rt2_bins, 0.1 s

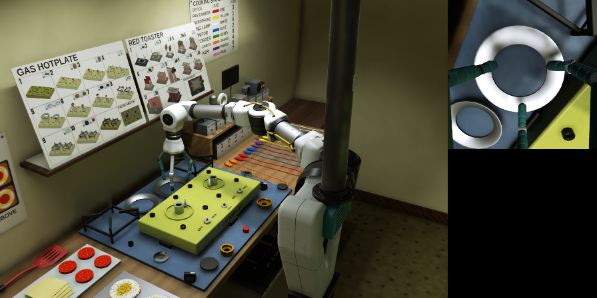R 731 -351 50, 6 0 -100, -100 -1 -6, 88, tips 0 -51 200, 43 25 200, -43 25 200. Base. Camera -216 776 914, 48 -76 -44, -85 -53 -1

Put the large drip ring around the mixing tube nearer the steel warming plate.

0 128 129 128 127 129 128 83 128 123 127 132 130 127 124 130 127 128 128 128
